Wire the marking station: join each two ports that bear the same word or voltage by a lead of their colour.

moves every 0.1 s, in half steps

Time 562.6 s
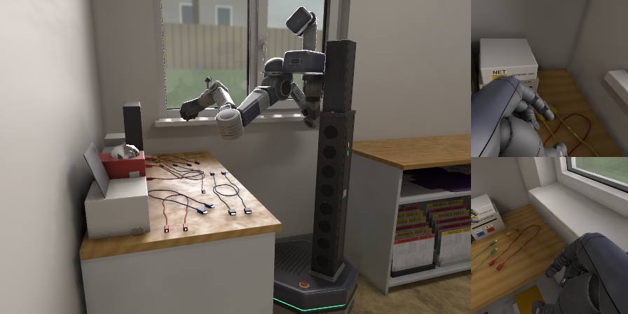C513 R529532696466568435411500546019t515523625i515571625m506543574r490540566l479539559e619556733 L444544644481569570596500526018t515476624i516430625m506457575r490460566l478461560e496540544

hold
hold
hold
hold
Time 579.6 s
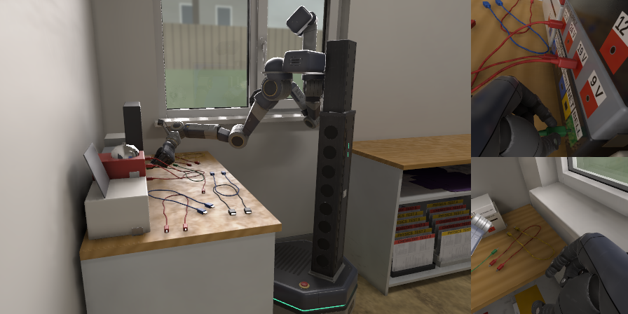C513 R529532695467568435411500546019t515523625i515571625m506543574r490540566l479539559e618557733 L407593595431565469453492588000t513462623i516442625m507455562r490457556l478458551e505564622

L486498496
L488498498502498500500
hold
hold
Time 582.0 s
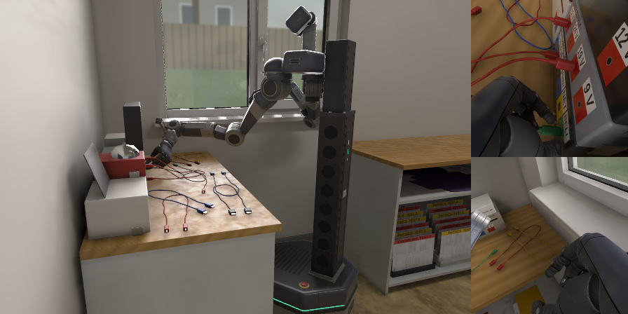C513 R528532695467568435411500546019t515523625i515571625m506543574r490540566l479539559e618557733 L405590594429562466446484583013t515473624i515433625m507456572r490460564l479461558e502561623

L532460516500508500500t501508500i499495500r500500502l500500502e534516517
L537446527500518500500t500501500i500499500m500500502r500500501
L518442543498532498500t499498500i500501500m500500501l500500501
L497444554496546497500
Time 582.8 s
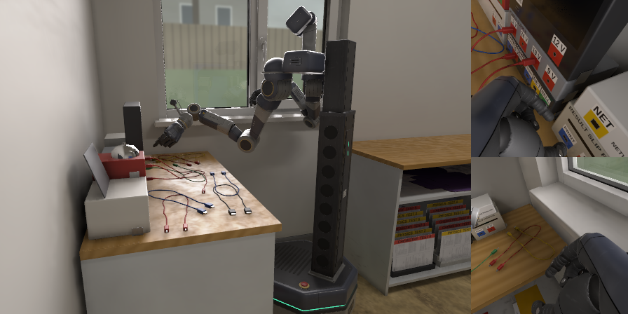C513 R528532695467568435411500546019t515523625i515571625m506543574r490540566l479539559e618556733 L410571619423564510503488599018t515476624i515430625m506457574r490460566l479461559e517570625

L540482576494554501500
L542484576494554501500
L540484578494556499500
L538482578496556499500
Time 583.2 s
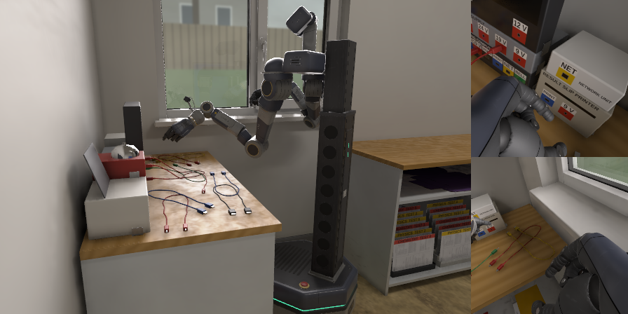C513 R529532695467568435411500546019t515523625i515571625m506543574r490540566l479539559e618557733 L419567637433564537543493590018t515476624i515430625m506457574r490460566l479461559e526575619

L538482578496554499500
L538482578494554499500
L540482578494556499500
L546482581496556501500
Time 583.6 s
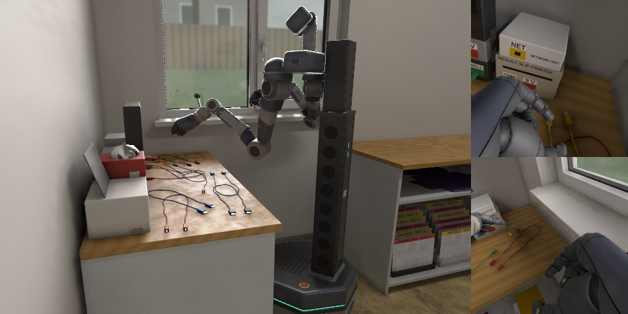C513 R529532695467568435411500546019t515523625i515571625m506543574r490540566l479539559e618557733 L429563656454567559576496565018t515476624i515430625m506457574r490460566l479461559e529577617

L564480581496550501500
L582478580498544502500
L590480579498542502500
L589480575498540502500
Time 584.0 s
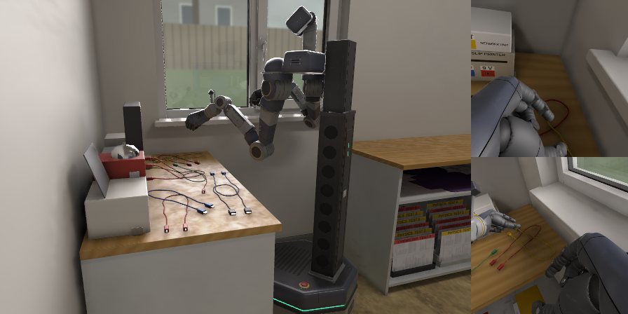C513 R529532695467568435411500546019t515523625i515571625m506543574r490540566l479539559e618557733 L447559674475568569593498536018t515476624i515430625m506457574r490460566l479461559e532578615

L576482563498532502500
L560486548498526502500
L540492534500518502500
L524494519500510500500
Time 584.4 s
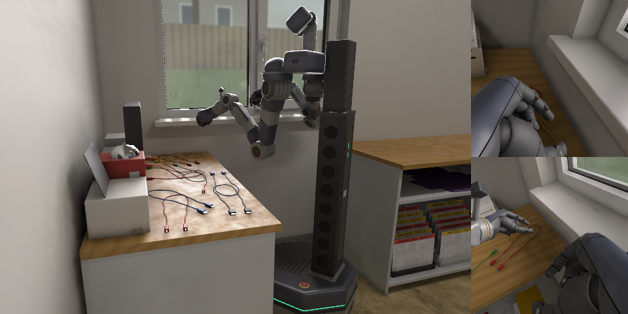C513 R529532695467568435411500546019t515523625i515571625m506543574r490540566l479539559e618557733 L459557685486568572598500519018t515476624i515430625m506457574r490460566l479461559e533578615

hold
hold
hold
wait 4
B500500503
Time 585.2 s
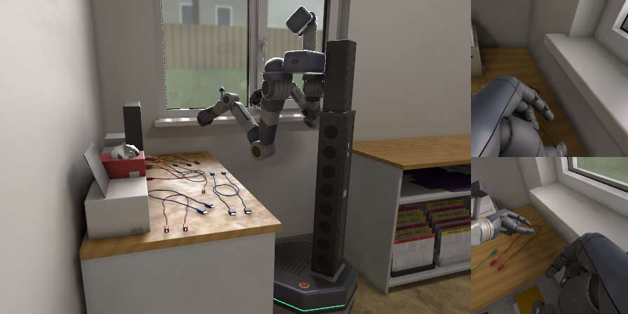C513 R529532695467568435411500546019t515523625i515571625m506543574r490540566l479539559e618557733 L460556685487568572598500519018t515476624i515430625m506457574r490460566l479461559e533578616

B499502511
B498503523
L499500494502502500500 B497505535
B496506545
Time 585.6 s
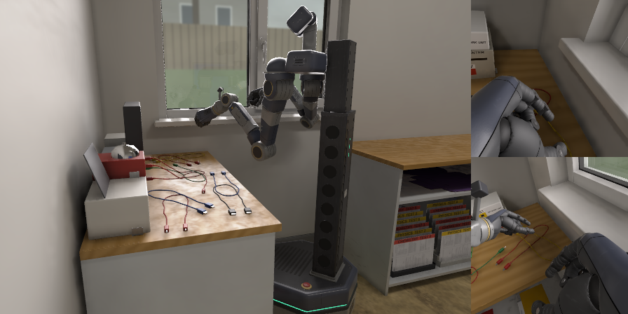C513 R524532690471568433408500540019t515523625i515571625m506543574r490540566l479539559e611557733 L456556675482568571597500524018t515476624i515430625m506457574r490460566l479461559e534578610

L501498496500500500500 B495508554
B494509563
B494510570
B493510574
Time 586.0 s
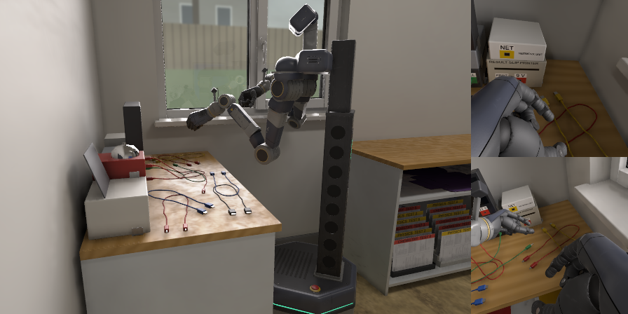C513 R513532672484568428402500522019t515523625i515571625m506543574r490540566l479539559e590557731 L449556645470568566591500542018t515476624i515430625m506457574r490460566l479461559e537578596

B493510576
B493510576
B493510575
B493510572
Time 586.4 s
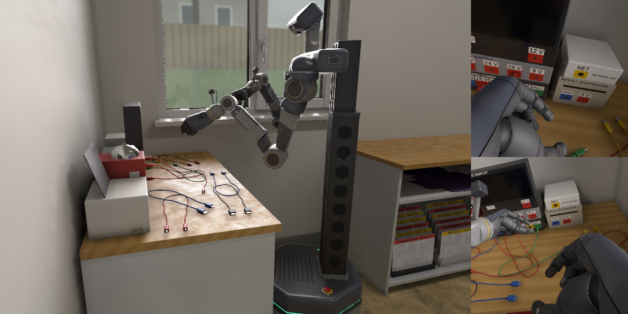C513 R504532647501568427400500499019t515523625i515571625m506543574r490540566l479539559e566557723 L448556606455568558579500562018t515476624i515430625m506457574r490460566l479461559e545578579

B494509567
B495508559
B496507551
B496506541
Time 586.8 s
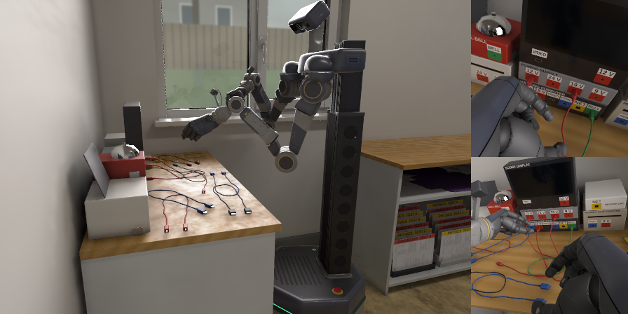C513 R502532626514568428402500481019t515523625i515571625m506543574r490540566l479539559e548556712 L454556576445568548566499575018t515476624i515430625m506457574r490460566l479461559e554578567

B497504530
B498503518
hold
hold
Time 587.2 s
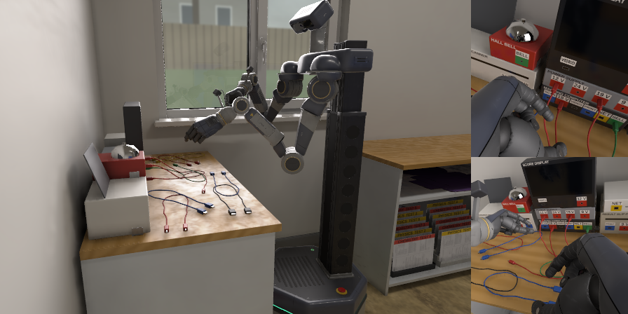C513 R502532619519568429403500475019t515523625i515571625m506543574r490540566l479539559e543556708 L457556565442568545561500579018t515476624i515430625m506457574r490460566l479461559e558578563

L502500502 B500500500
L499504510
L493510521500502500500
L486520545500504500500
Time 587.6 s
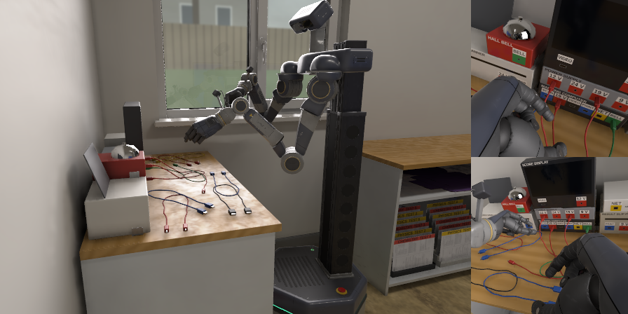C513 R502532619519568429403500475019t515523625i515571625m506543574r490540566l479539559e543557708 L456558568443568545561499579018t515476624i515430625m506457574r490460566l479461559e558578564

L477528567500504500500
L470538591500504502500
L464546604500506502500
L463548608500508500500
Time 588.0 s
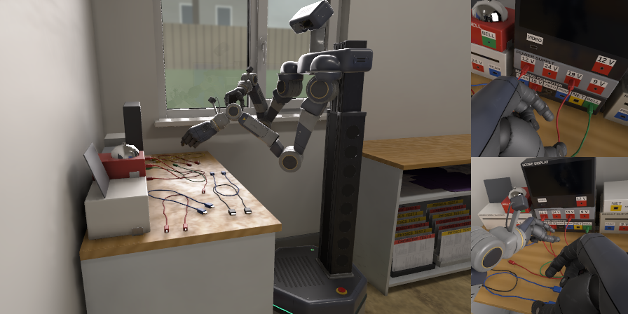C513 R502532619519568429403500475019t515523625i515571625m506543574r490540566l479539559e543557708 L449566587444568547564500577018t515476624i515430625m506457574r490460566l479461559e558577567

L463548608500506500500
L461548608500506502500
L461548610500506502500
L463546608502506500500
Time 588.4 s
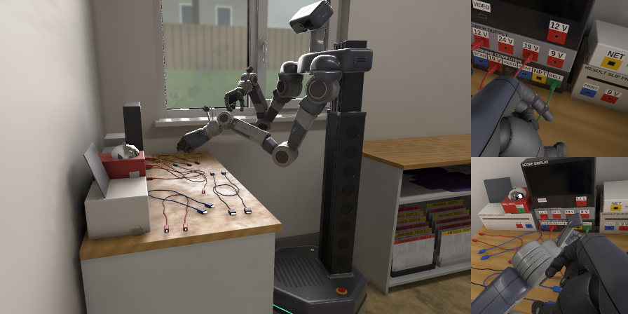C513 R502532619519568429403500475019t515523625i515571625m506543574r490540566l479539559e543556708 L440577611446569549568500573018t515476624i515430625m506457574r490460566l479461559e552573574

L464546602502506500500
L471548579500506500500
L479548554
L488538527
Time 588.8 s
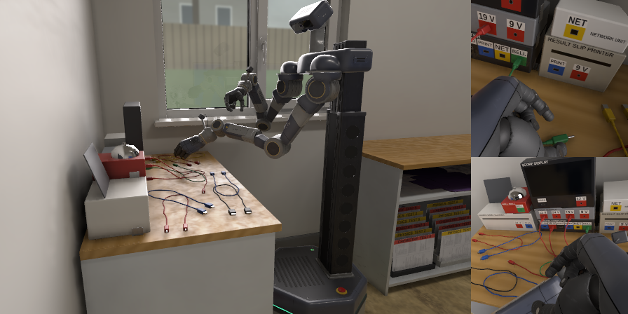C513 R502532619519568429403500475019t515523625i515571625m506543574r490540566l479539559e543556708 L434588629449569551571500571018t515476624i515430625m506457574r490460566l479461559e545567581

L495524509
L500512502
hold
hold
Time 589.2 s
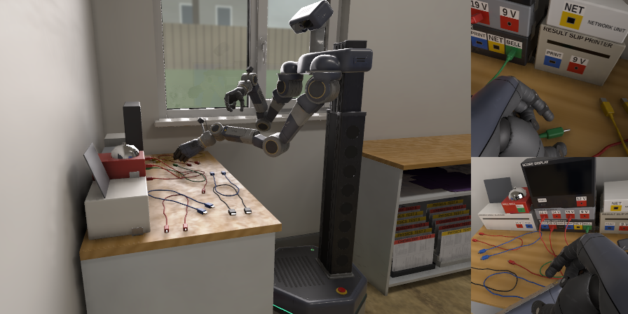C513 R502532619519568429403500475019t515523625i515571625m506543574r490540566l479539559e543556708 L433592631448568552571500571018t515476624i515430625m506457574r490460566l479461559e544566581

hold
L493506495t500496500i500505500
L487516492
L485522494t500496500
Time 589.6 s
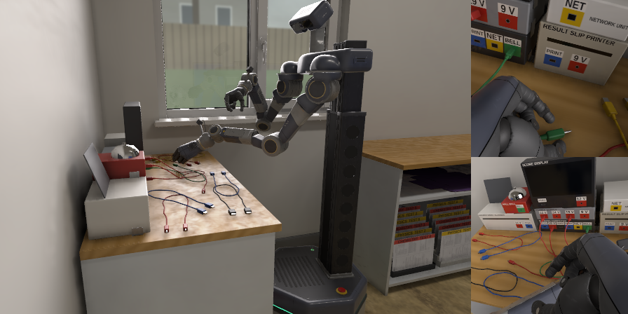C513 R502532619519568429403500475019t515523625i515571625m506543574r490540566l479539559e543556708 L431595630449569552571500571012t515473624i515434625m506457574r490460566l479461559e543565581

L487524494502498502500t499496500i500505500
L493522495t499496500i500505500
L500520498500500500500t500496500
L502510498t500496500i500505500
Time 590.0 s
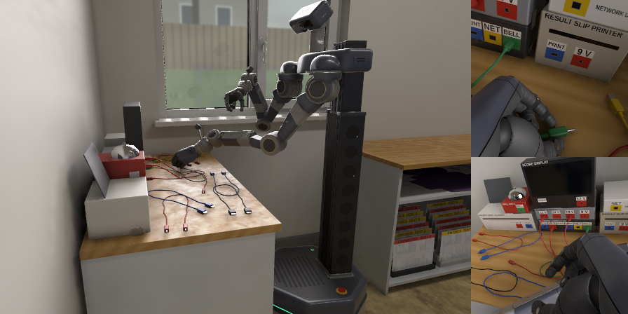C513 R502532619519568429403500475019t515523625i515571625m506543574r490540566l479539559e543556708 L429599630448568552570500571005t515468624i515439625m506457574r490460566l479461559e542564581

Lt500496500i500505500
Lt500496500i501505500
Lt500498500i500503500
Lt501492498i502509497m500500499r500500499l500500499
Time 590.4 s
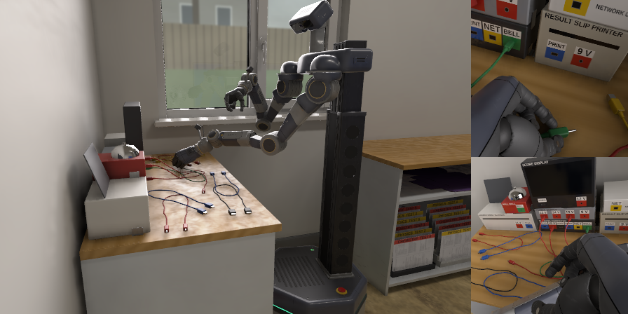C513 R502532619519568429403500475019t515523625i515571625m506543574r490540566l479539559e543556708 L429599630448568552570500571002t515466625i516442626m506456574r490460566l479461559e542564581

Lt502484494i503517493m500500497r500500497l500500497
L502498498t502477491i504522490l501500497
L503486496m500500497r500500497
L503472492t503477491i504522490m500500497r500500497l501499498
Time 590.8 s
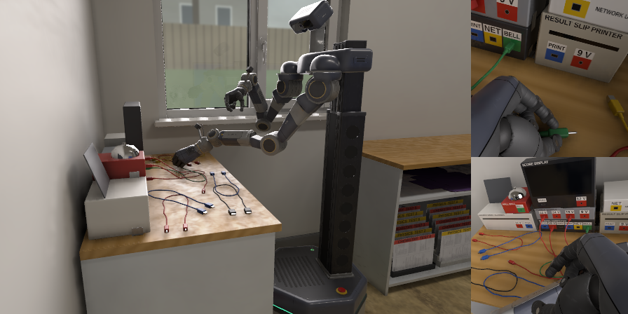C513 R502532619519568429403500475019t515523625i515571625m506543574r490540566l479539559e543556708 L429598629448568552570500571000t513464624i518444625m506456571r490460562l479461556e542564581

L505452478502494502500m500500497l501499498
L507436461502488502500t506481493i502518493m500500497r500500497l500500498
L510424439500480500500t503489496i502510496m500500497r500500497l500500498
L511422421500474500500t503487495i502512495m500500497l500500498
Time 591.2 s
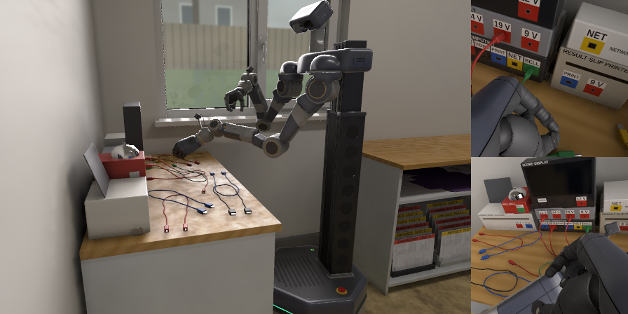C513 R502532619519568429403500475019t515523625i515571625m506543574r490540566l479539559e543556708 L430584619442568546562500578000t513459623i517450624m506456567r491460559l479460554e544566580

L510422411502470502500t502500502i500499502m500500507r500500507l500501506
L509430404502468502500
L508452394500464502500t502498501
L509474386500462500500t502496499i501505499m500500502r499499501l500500501
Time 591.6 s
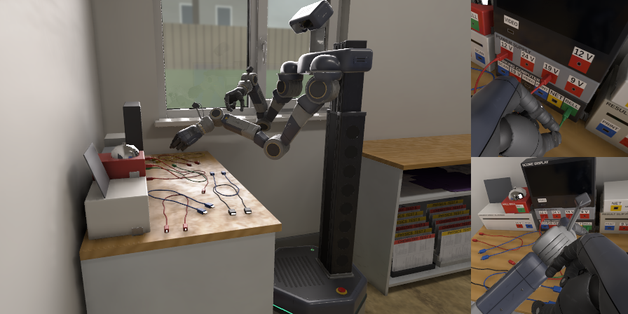C513 R502532619519568429403500475019t515523625i515571625m506543574r490540566l479539559e543556708 L432571597432567530541500591000t514460625i517448626m506456574r491460566l479461560e545567578

L509486406500468500500t502486495i502514495m500500498r499499498l500499498
L506492452500484502500t502488496i502512496m500500497r500500497l501500497
Lt501495499i500504499m500500497r500500497l501499497
Lt502497499i500501499m500500497r500500497
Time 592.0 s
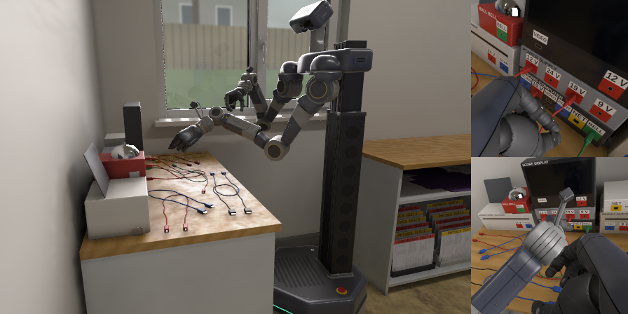C513 R502532619519568429403500475019t515523625i515571625m506543574r490540566l479539559e543557708 L432570588429566523531501595000t513461625i517451625m506456571r490460563l479460557e545568577

L502498498t502497499i500499500r500499498l500499499
Lt501497499i500499500m500500501r500500501l500500501
Lt501496499r500500502l500501502
Lm500500503r500500503
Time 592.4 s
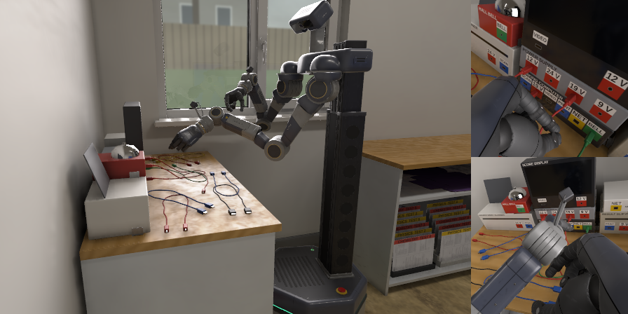C513 R502532619519568429403500475019t515523625i515571625m506543574r490540566l479539559e543557708 L432570588429566523531501595000t513462625i517451625m506456572r490460564l479461558e545568577

hold
Lt501498499i500496501l500500501
Lt501506500i499489502m500500501r500500501
Lt501514500i498479502m500500501l500500501
Lt501515500i498480501m500500501r500500501
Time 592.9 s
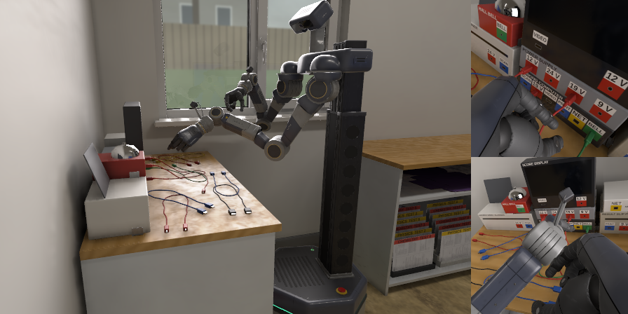C513 R502532619519568429403500475019t515523625i515571625m506543574r490540566l479539559e543557708 L432570588429566523531501595007t514470625i516438628m506456574r490460565l478461559e545568577

Li499487498m500500501
Lt500504499
Li499498499
hold
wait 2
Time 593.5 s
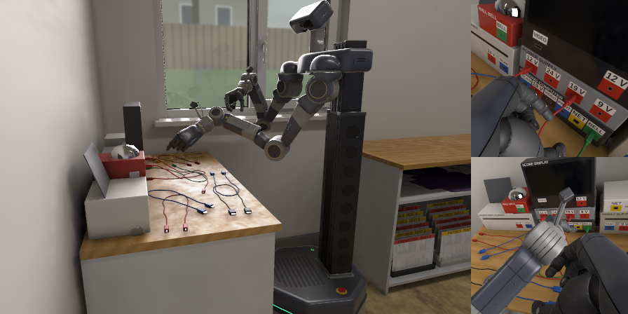C513 R502532619519568429403500475019t515523625i515571625m506543574r490540566l479539559e543557708 L432570588429566523531501595018t515476624i515430625m506456574r490460566l478461559e545568577

L502490498
L502480498
L508482501500500498500
L516494504501500496500
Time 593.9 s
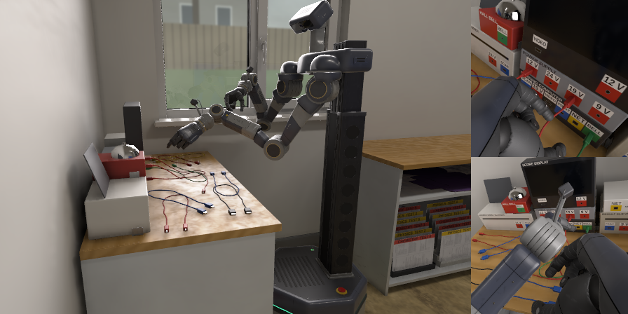C513 R502532619519568429403500475019t515523625i515571625m506543574r490540566l479539559e543557708 L433567588429567523531500595018t515476624i515430625m506456574r490460566l478461559e544568577

L518506504501500496500
L514514502
L508514499
hold
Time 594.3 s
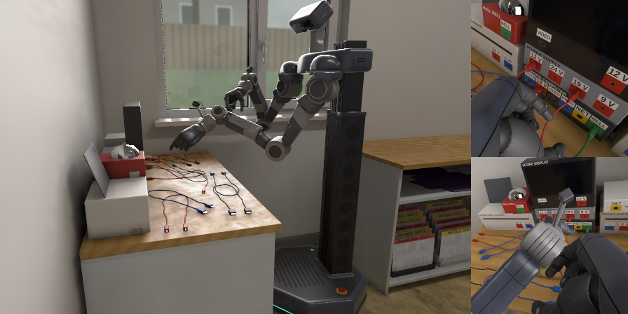C513 R502532619519568429403500475019t515523625i515571625m506543574r490540566l479539559e543557708 L436570589430568523531500595018t515476624i515430625m506456574r490460566l478461559e546569577

L502500498498500500500
hold
hold
R498500502500504500500
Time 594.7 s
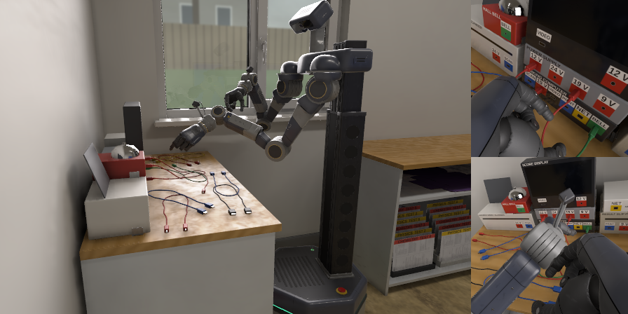C513 R501532619519568429403500475019t515523625i515571625m506543574r490540566l479539559e543557708 L436570589430568522531500595018t515476624i515430625m506456574r490460566l478461559e546569577

R488502511500508500500
R475508523500518500500 L501500504502502500500
R458512539500530500500 L502506514502506500500
R440516552500542500500 L500514532500516500500
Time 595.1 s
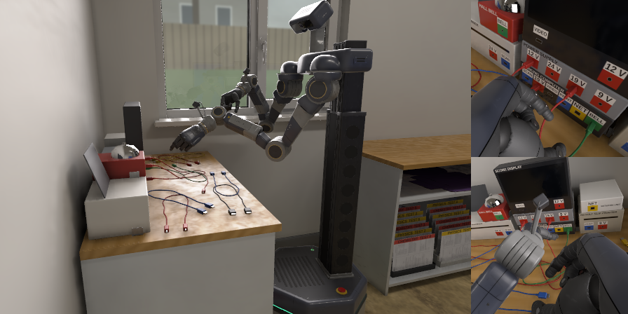C513 R493534626506568427400501492019t515523625i515571625m506543574r490540566l479539559e547559707 L435571591431568525534500594018t515476624i515430625m506456574r490460566l478461559e546569577

R427520565502550500500 L497522554500526500500
R420524570502554500500e521512495 L494530574500534500500
R418524570502556502500e511510493 L492538590500542500500
R418522570500558502500e499510490 L493542598500546500500
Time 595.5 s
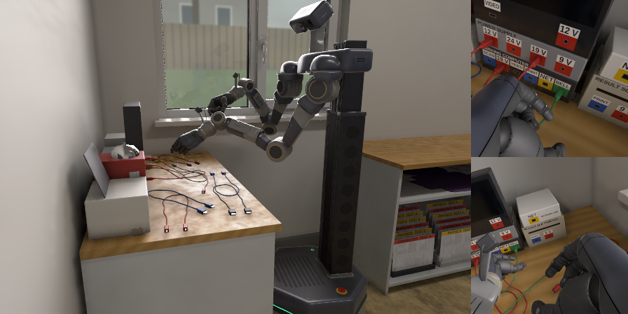C513 R474539642477568431405500532019t515523625i515571625m506543574r490540566l479539559e551562706 L434579609441568543559500581018t515476624i515430625m506456574r490460566l478461559e547570577

R418522568500558500500e488506486 L493542600500546500500
R425520559502550500500e480502487 L490542585500538500500
R439516546502540500500e477500491 L492544559500526500500
R457510533500530502500 L495540534502514500500
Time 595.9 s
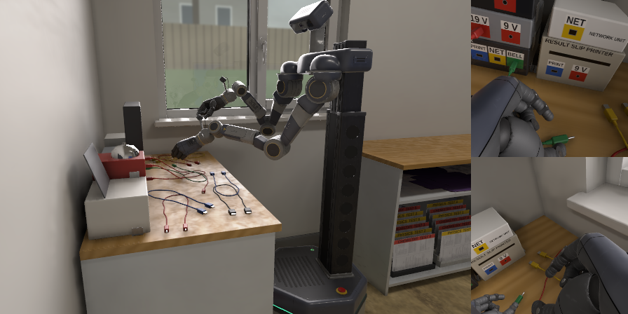C513 R458544655455568443422501562019t515523625i515571625m506543574r490540566l479539559e548563703 L432589626453569556577500564018t515476624i515430625m506456574r490460566l478461559e545568578

R475504521502520502500 L498528514502506500500
R489502509502510500500 L499514504
R498500502500504500500
hold
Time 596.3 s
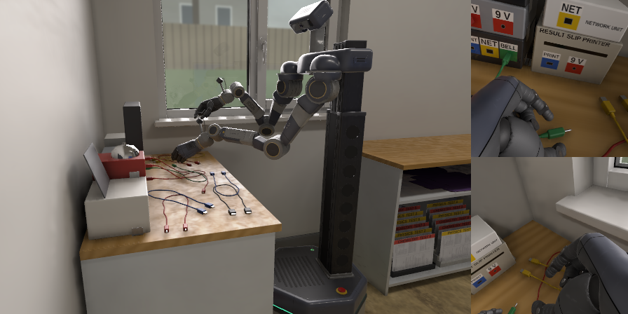C513 R455544657451568446426500568019t515523625i515571625m506543574r490540566l479539559e546563702 L432592628454568557577499563018t515476624i515430625m506456574r490460566l478461559e545567578

hold
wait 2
R503498496
R503498494
hold
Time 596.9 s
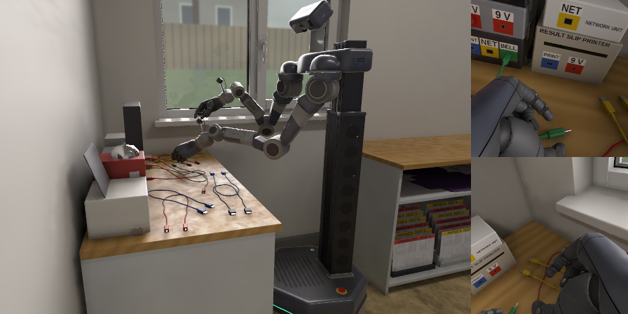C513 R455544656451568446426500568019t515523625i515571625m506543574r490540566l479539559e546563702 L432592628454568557577499563018t515476624i515430625m506456574r490460566l478461559e545567578

hold
L500500498
L494508497t500496500i500504500
L486516496500500502500
L484524496i500504500
